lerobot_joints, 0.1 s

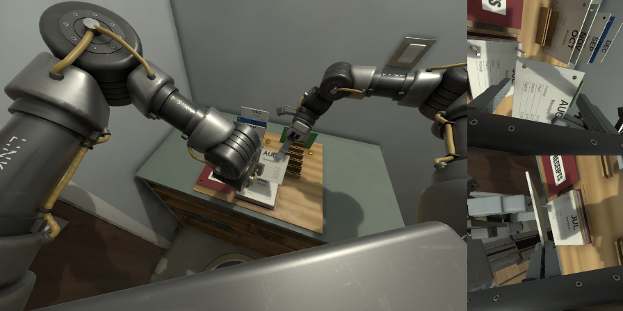R joints 100 50 -107 103 -61 49 99, 430 -233 191, -43 60 -67, 61 -36 -71, 3. L joints 110 -16 -112 118 -58 -40 -81, 426 -147 174, 54 -47 -70, 61 -36 71, 110. Torso joints 803. Base. Camera 125 -14 613, 62 -11 -78, -18 -98 0
{"right_j1.pos": 100.1, "right_j2.pos": 50.3, "right_j3.pos": -107.1, "right_j4.pos": 102.9, "right_j5.pos": -60.7, "right_j6.pos": 48.9, "right_j7.pos": 98.7, "right_grip.pos": 3, "left_j1.pos": 110.4, "left_j2.pos": -16.3, "left_j3.pos": -111.8, "left_j4.pos": 118.1, "left_j5.pos": -57.9, "left_j6.pos": -40.3, "left_j7.pos": -81.0, "left_grip.pos": 100, "t1.pos": 802.6, "forward.pos": 0.0, "left.pos": 0.0, "turn_left.pos": 0.0}

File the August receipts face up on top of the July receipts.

{"right_j1.pos": 100.1, "right_j2.pos": 50.4, "right_j3.pos": -107.1, "right_j4.pos": 103.1, "right_j5.pos": -60.6, "right_j6.pos": 48.9, "right_j7.pos": 98.7, "right_grip.pos": 0, "left_j1.pos": 109.0, "left_j2.pos": -16.0, "left_j3.pos": -112.6, "left_j4.pos": 116.5, "left_j5.pos": -56.5, "left_j6.pos": -40.8, "left_j7.pos": -83.5, "left_grip.pos": 100, "t1.pos": 802.6, "forward.pos": 0.0, "left.pos": 0.0, "turn_left.pos": 0.0}
